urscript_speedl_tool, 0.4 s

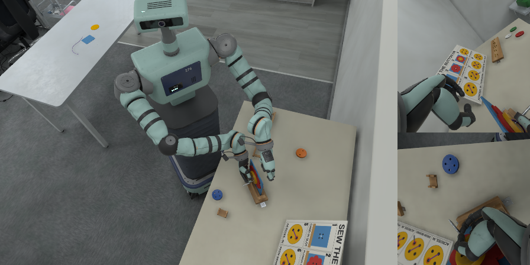R 106 1043 389, 41 9 -91, -3 100 9, 0, tips 15 30 90, 17 41 91, 6 37 55. L 158 926 380, 5 98 -17, -29 18 94, 10, tips 14 -23 91, 15 -56 92, 5 -36 62. Base. Camera 1149, -10 84 54, 99 12 0

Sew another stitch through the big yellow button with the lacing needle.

speedl(in_tool([0.075, -0.003, -0.014, 0.00, 0.08, 0.01]), a=5) # right
rq_move(255) # right
set_thumb([0.000, 0.000, 0.000]) # right
set_index([0.000, 0.000, 0.000]) # right
set_middle([0.000, 0.003, -0.004]) # right
speedl(in_tool([0.001, 0.000, 0.000, 0.00, 0.00, 0.00]), a=5) # left
rq_move(223) # left
set_thumb([0.000, 0.000, 0.000]) # left
set_index([0.000, 0.000, 0.000]) # left
set_middle([0.000, 0.000, 0.000]) # left
set_base([0.000, 0.000, 0.000])
